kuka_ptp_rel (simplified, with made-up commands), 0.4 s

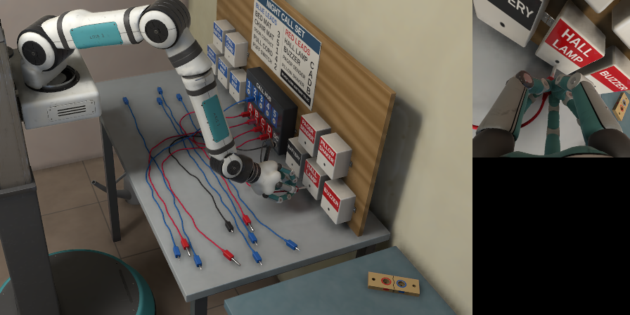R joints 42 64 97 -52 -43 126, 645 -338 67, 83 -1 -56, -19 -95 -26, 4, tips 0 -8 141, 7 -2 141, 5 7 142, -3 13 143, -11 -10 144. Torso joints 791. Base. Camera -97 -1507 1201, 34 72 -60, 92 -40 5

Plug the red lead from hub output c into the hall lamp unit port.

PTP_REL {A1 -0.25, A2 0.58, A3 -1.08, A4 -0.44, A5 -0.38, A6 0.47}
GRIP(18.3)
